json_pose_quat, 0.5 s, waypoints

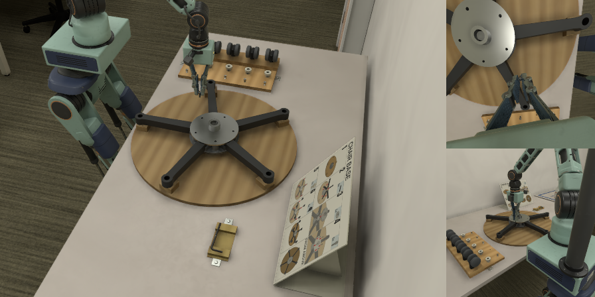R 454 -83 121, -1 0 -100, -99 -14 1, 8. Base. Camera 848 -1335 1116, -17 69 -70, 97 25 1
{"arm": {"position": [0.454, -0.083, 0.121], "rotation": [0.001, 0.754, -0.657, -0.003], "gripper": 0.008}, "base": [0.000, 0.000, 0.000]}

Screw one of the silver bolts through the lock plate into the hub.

{"arm": {"position": [0.479, -0.207, 0.114], "rotation": [-0.001, 0.852, -0.524, 0.000], "gripper": 0.000}}
